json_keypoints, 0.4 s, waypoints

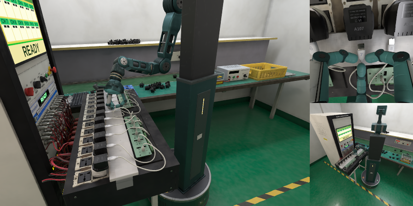R 84 427 152, 5 10 -99, 57 -82 -5, 15, tips 0 -17 136, 15 9 137, -11 6 135. Base. Camera -684 745 540, 72 -56 -41, -62 -79 -2
{"arm": {"points": [78.2, 415.3, 271.6, 74.4, 441.5, 153.2, 94.4, 412.7, 151.4], "thumb": [0.0, -17.0, 136.4], "index": [15.3, 8.9, 136.7], "middle": [-11.2, 6.5, 134.9]}, "base": [0.0, 0.0, 0.000]}

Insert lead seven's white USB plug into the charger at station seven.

{"arm": {"points": [72.8, 409.6, 275.3, 75.0, 444.9, 159.4, 93.2, 416.6, 156.1], "thumb": [0.0, -16.1, 135.5], "index": [13.2, 7.8, 135.7], "middle": [-11.8, 6.7, 135.5]}, "base": [-0.1, 0.0, 0.000]}
